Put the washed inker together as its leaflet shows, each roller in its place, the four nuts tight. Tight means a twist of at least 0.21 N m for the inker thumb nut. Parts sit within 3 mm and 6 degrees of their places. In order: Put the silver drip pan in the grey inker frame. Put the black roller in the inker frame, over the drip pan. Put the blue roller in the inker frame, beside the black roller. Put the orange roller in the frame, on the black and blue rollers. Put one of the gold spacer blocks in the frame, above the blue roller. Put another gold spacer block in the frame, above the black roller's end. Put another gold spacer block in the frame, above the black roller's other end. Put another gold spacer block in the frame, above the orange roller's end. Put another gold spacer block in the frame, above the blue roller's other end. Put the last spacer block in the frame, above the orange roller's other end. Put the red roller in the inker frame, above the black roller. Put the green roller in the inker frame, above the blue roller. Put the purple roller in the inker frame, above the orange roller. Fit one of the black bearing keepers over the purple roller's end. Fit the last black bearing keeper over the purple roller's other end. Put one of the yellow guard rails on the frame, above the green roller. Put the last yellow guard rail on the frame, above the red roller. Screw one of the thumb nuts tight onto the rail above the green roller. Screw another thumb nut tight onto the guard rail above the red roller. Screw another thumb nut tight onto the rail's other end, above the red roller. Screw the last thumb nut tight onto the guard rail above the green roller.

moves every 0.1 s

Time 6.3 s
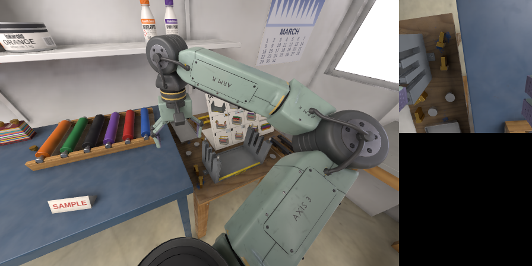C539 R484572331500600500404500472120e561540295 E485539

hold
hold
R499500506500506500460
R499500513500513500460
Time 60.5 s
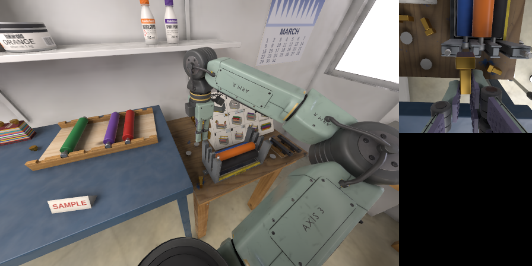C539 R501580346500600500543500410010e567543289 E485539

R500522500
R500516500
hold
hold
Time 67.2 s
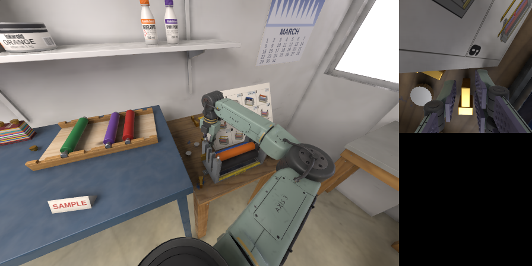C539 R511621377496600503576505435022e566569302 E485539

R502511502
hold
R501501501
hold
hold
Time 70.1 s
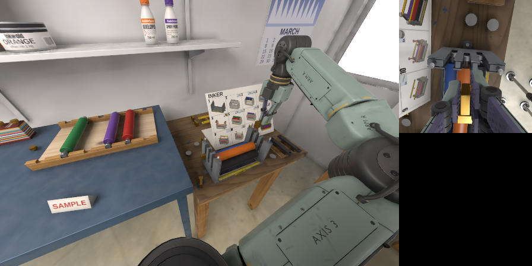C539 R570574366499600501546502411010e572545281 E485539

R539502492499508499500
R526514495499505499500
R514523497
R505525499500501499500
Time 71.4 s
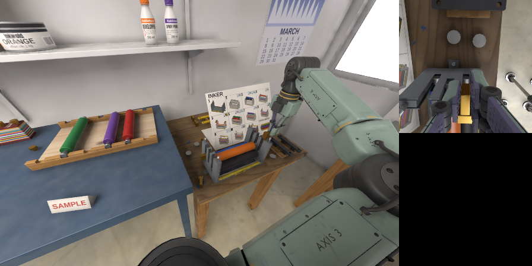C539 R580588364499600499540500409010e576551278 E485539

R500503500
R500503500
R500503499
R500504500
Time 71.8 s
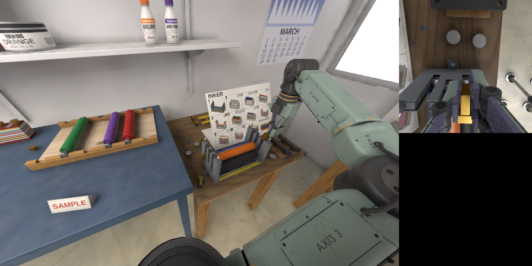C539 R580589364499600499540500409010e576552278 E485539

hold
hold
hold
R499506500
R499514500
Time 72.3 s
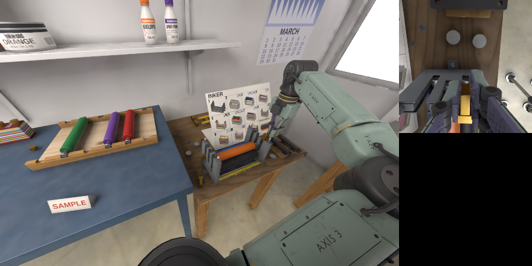C539 R580591364499600499541500409010e577552278 E485539

R500521500
R500525501
R500526500
R500525500
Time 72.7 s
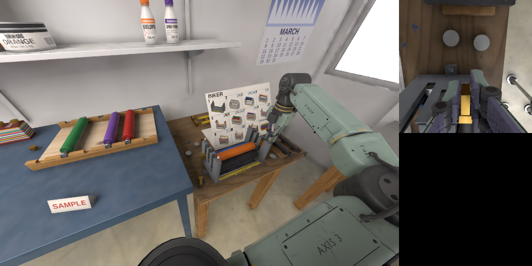C539 R580601364499600499541500409010e579557276 E485539

R500520500
R499514500
R499507500
hold
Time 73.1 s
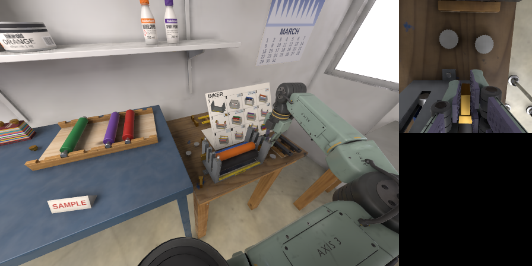C539 R580608364499600499541500409010e580560275 E485539

R500500501
hold
R500500501500500500519
hold
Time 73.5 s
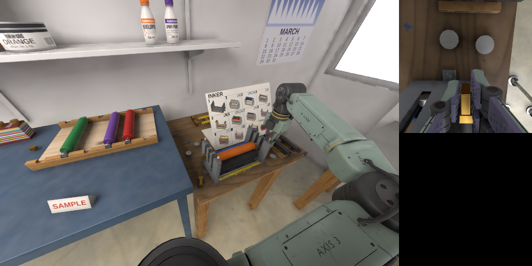C539 R580608365499600499541500409015e580560276 E485539

hold
hold
hold
hold
R500498500
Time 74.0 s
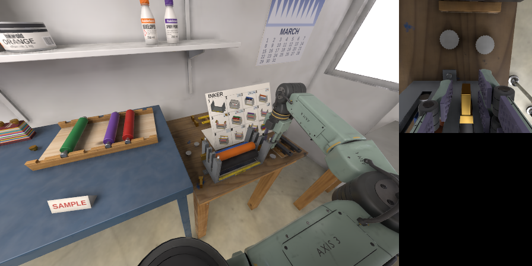C539 R580608365499600499541500409030e580560276 E485539

R500490500
R500479500
R500465499
R500454500
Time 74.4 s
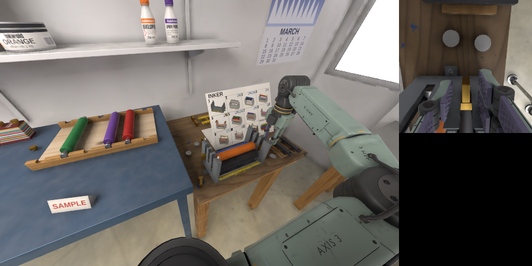C539 R580601365499600499541500409030e578556276 E485539

R499451500
R499456500500498500500
R496469501500492500500
R492482502501485500500
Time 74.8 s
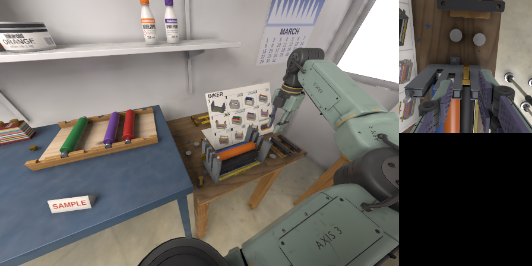C539 R579581365499600500545500411030e574547279 E485539

R485492504501475501500
R480497505501466501500
R477500506502460502500e501509508
R477500505502459502500e499502506
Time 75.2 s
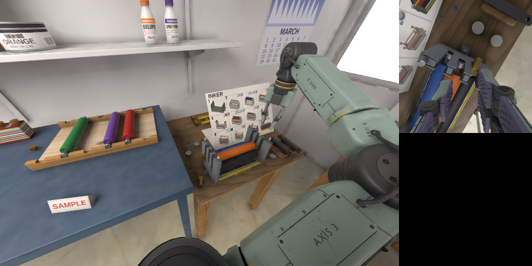C539 R573579366497600501576502435030e574549281 E485539

R477500505501458502500e496496506
R475499506501457503500
R475499506500457503500
R476500505500457503500e493498514
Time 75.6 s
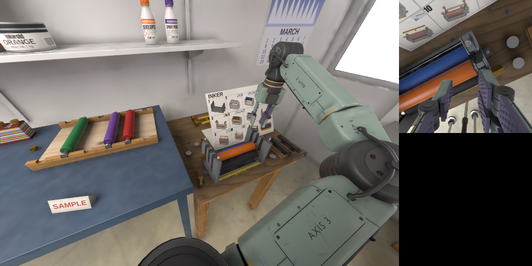C539 R561579369493600499600507499030e572549285 E485539

R476501505500457503500e492495512
R477502505499458503500e491498514
R476504505498458503500e490500516
R477506505498459502500e490498514
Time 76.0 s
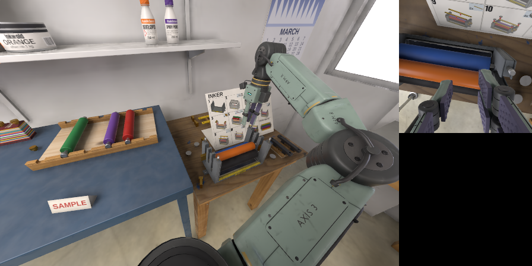C539 R551580371491599492580512558030e568548291 E485539

R477507505499458502500e490499515
R477507505498458502500e489501517
R477508506498458501500e487496516
R477508506498458501500e486494516
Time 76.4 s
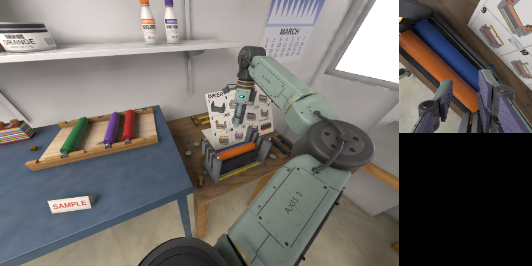C539 R542582373495599486538515591030e563547297 E485539

R476507505497458501500
R477507505497457500500
R477507506497457500500e486494511
R477507505498458499500e487493510
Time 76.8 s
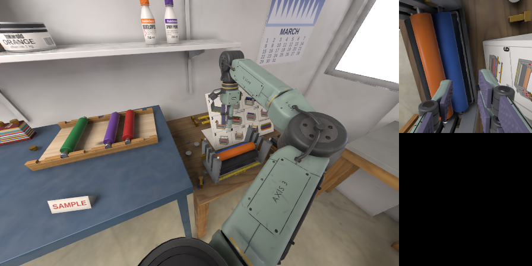C539 R532586375505598482477519595030e557546304 E485539

R476506505498458499500e488498511
R477508506498459499500
R477508507498457498500
R477507506498458498500
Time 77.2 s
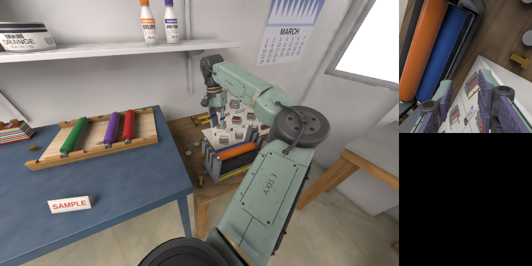C539 R521589378519597487421523557030e553546308 E485539

R477506506499458498500
R477507506499458498500
R478508506500460497500
R479510506500462498500
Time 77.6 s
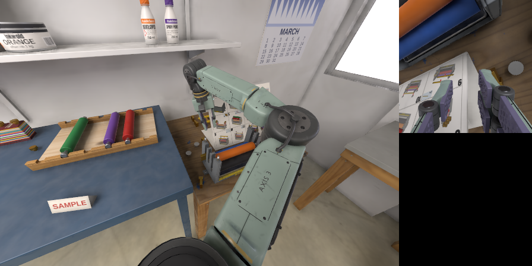C539 R511592380527596500404527500030e550547311 E485539

R483517505500469498500
R487527504500477499500
R491537503500484499500
R495543501500490500500
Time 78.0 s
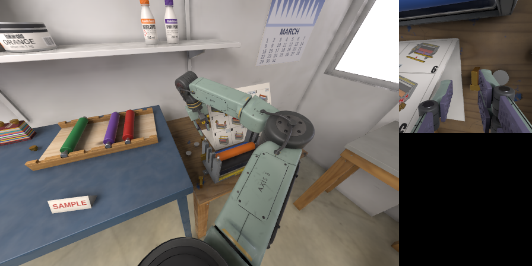C539 R505601382527596509410529467030e552552312 E485539

R498536500
R499525500
R500512500
hold
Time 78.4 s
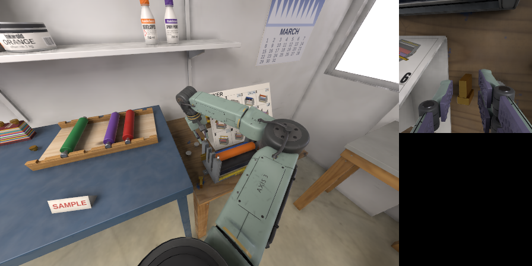C539 R504615382527596511412529462030e553558313 E485539

R500500500
hold
R500501500500499500500
R502507501
R504513501
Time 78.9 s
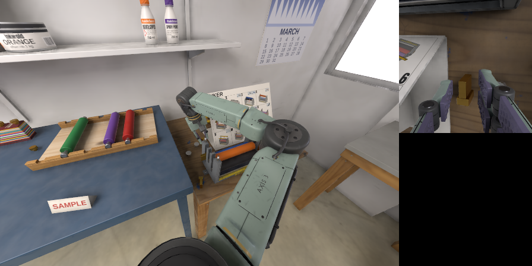C539 R504615382527596511412529462030e553558313 E485539

R506519502
R506520502
R505518502
R504513502
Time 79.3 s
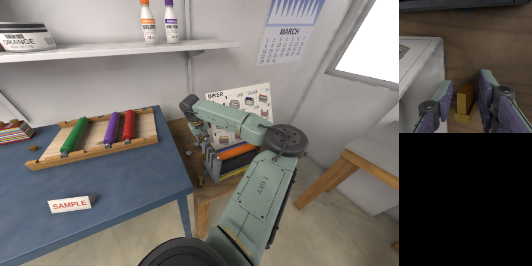C539 R507624383527596511412529462030e555562313 E485539

R502507501
hold
hold
hold
R500500500500499500470
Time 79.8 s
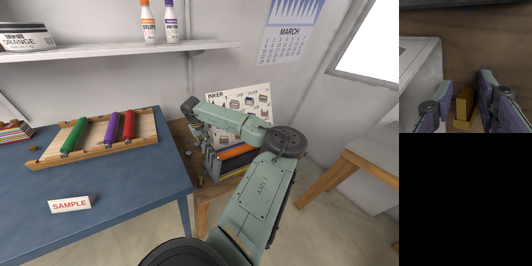C539 R507625383527596511412529462030e555563313 E485539

hold
hold
hold
hold
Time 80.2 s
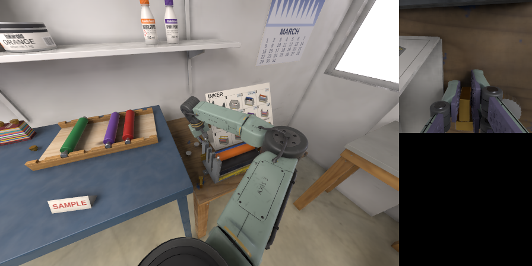C539 R507625383527596512413529461011e555563313 E485539

hold
hold
hold
R500495500
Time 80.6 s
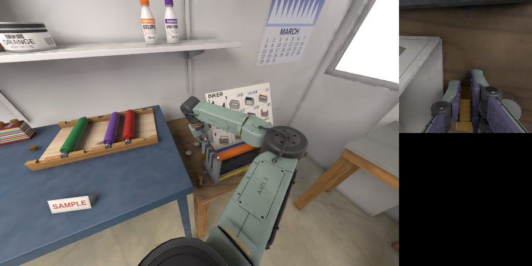C539 R507625383527596512413529461010e555563313 E485539

R500486500
R500472500
R500459500
R500452498500503500500
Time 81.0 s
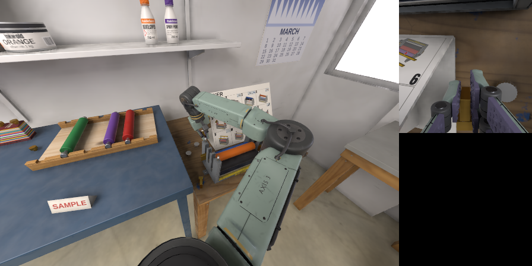C539 R507612383527596512412529461010e554558312 E485539

R500453493500507501500
R500455485499513502500
R500455476499520504500
R499456471499525505500
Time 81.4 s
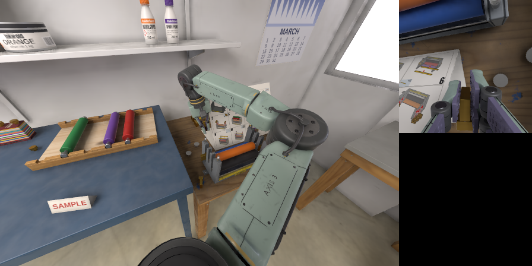C539 R507592376524597505405525482010e554548308 E485539

R500456469499527505500
R500461467499529505500
R500469463500533506500
R499481460501536507500
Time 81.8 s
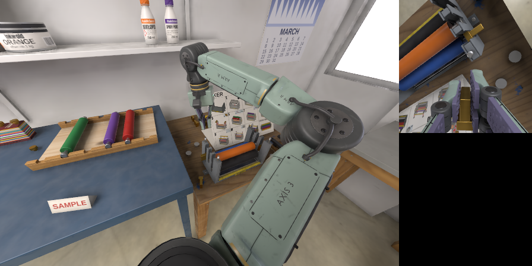C539 R507578361516599497405517526010e556539300 E485539

R499491456502539507500e522495469
R500498453503541507500e526505468
R500501454504541507500e527510466
R500502459504537506500e524509466
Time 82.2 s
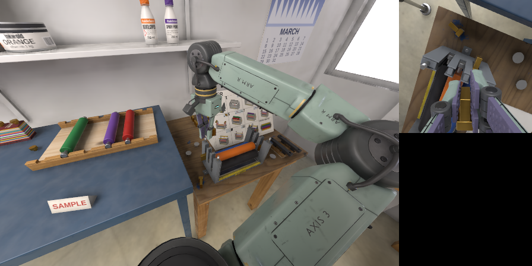C539 R507576342504600497434505575010e567540286 E485539

R499503465503532504500e519507470
R500510474502524503500e513504475
R500520486501514502500e509504482
R500526493501507501500e507507490
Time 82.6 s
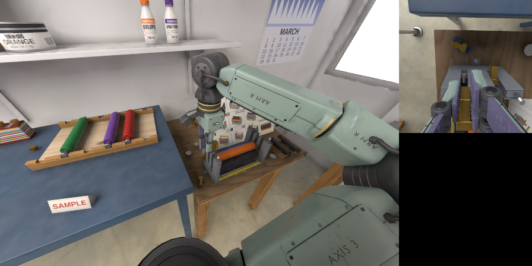C539 R507581333500600500458500591010e573542276 E485539

R500524498e506509497
R500517499
R500507500
hold
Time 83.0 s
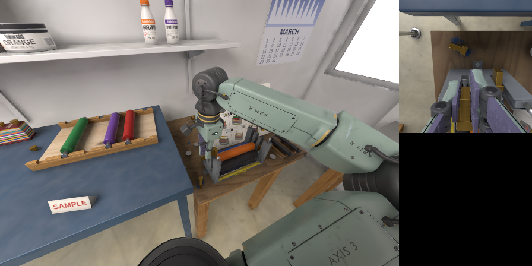C539 R507588332500600500460500592010e575545275 E485539

hold
R500503500499499501500
R500507500499499502500
R500507501
R500505500
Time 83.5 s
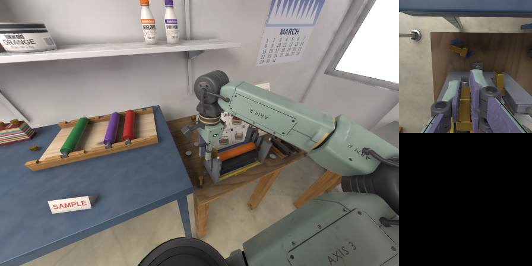C539 R507591332498600499459500591010e576547275 E485539

R500503500
R500503500
R500503500
R500503500
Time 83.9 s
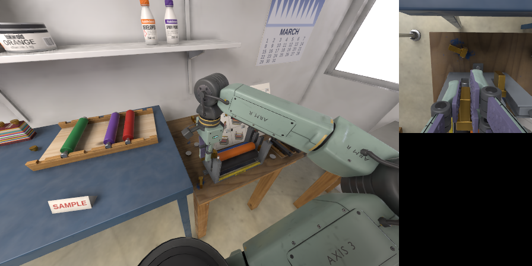C539 R507592332498600499459500591010e576548275 E485539

R500502500
hold
hold
hold
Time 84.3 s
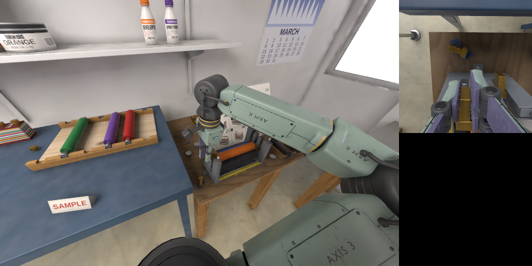C539 R507593332498600499459500591010e576548275 E485539

R500506500
R501514500
R501521500
R500524500
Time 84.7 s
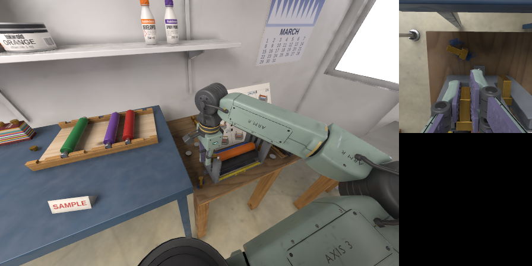C539 R507600332498600499459500591010e577551275 E485539

R500526500
R500525500
R500520500
R500514500
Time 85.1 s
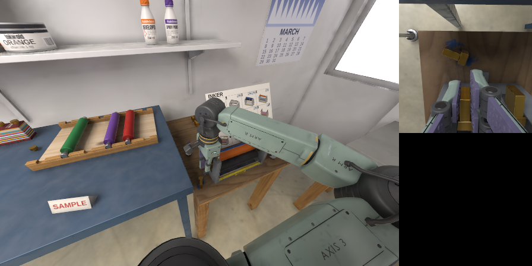C539 R507610332498600499459500591010e578555276 E485539

R500507500
hold
hold
R500500500500500500511
